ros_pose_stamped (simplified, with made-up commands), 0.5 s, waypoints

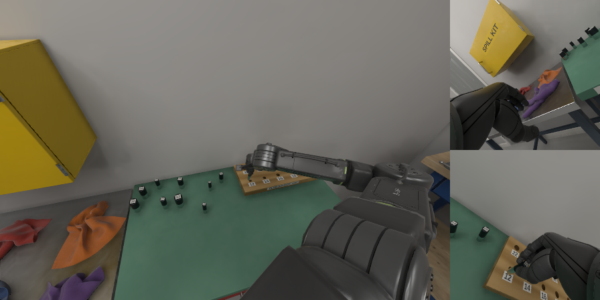R 414 -436 953, 4 -3 -100, 81 -59 5, 4, tips 12 30 104, 20 46 106, 5 48 105, -8 36 47, -18 36 42. L 264 259 900, 50 0 -87, -87 0 -50, 39, tips 13 -14 105, 18 -66 105, 3 -65 105, -11 -65 102, -23 -67 92. Base. Head -40 40. Camera 116 -55 1463, 59 -49 -64, -64 -77 0
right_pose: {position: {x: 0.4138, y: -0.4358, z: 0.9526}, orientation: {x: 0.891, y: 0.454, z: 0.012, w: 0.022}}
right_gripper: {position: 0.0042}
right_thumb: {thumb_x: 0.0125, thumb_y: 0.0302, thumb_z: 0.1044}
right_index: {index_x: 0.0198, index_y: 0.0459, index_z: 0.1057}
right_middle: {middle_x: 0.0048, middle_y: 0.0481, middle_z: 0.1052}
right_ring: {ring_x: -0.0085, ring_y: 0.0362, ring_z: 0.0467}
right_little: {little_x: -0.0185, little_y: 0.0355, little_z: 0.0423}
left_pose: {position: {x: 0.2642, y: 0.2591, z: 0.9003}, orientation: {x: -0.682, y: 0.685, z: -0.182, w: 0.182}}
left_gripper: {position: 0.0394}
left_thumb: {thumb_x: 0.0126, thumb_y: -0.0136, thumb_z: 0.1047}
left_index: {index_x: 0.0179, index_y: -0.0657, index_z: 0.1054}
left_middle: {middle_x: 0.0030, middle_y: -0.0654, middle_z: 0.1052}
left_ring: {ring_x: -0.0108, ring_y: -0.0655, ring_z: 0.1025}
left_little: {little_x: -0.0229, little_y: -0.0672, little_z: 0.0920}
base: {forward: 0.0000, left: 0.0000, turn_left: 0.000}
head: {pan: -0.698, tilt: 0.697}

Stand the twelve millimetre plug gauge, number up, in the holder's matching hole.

right_pose: {position: {x: 0.4311, y: -0.4687, z: 0.9339}, orientation: {x: 0.892, y: 0.451, z: 0.002, w: 0.020}}
right_gripper: {position: 0.0000}
right_thumb: {thumb_x: 0.0126, thumb_y: 0.0383, thumb_z: 0.1020}
right_index: {index_x: 0.0188, index_y: 0.0413, index_z: 0.1036}
right_middle: {middle_x: 0.0047, middle_y: 0.0432, middle_z: 0.1031}
right_ring: {ring_x: -0.0086, ring_y: 0.0363, ring_z: 0.0465}
right_little: {little_x: -0.0182, little_y: 0.0355, little_z: 0.0422}
left_pose: {position: {x: 0.2641, y: 0.2591, z: 0.9003}, orientation: {x: -0.682, y: 0.685, z: -0.182, w: 0.182}}
left_gripper: {position: 0.0393}
left_thumb: {thumb_x: 0.0127, thumb_y: -0.0133, thumb_z: 0.1047}
left_index: {index_x: 0.0179, index_y: -0.0658, index_z: 0.1054}
left_middle: {middle_x: 0.0031, middle_y: -0.0657, middle_z: 0.1051}
left_little: {little_x: -0.0229, little_y: -0.0673, little_z: 0.0920}
base: {forward: 0.0000, left: 0.0001, turn_left: 0.000}
